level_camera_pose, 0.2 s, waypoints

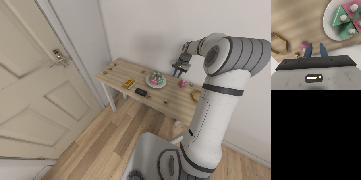R 333 496 550, 0 100 1, -73 -1 68, 25. Base. Camera 1408, 0 78 63, 100 0 0
R583624388500600501427499568025 B500500500

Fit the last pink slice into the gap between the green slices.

R596625386500600501427499568025
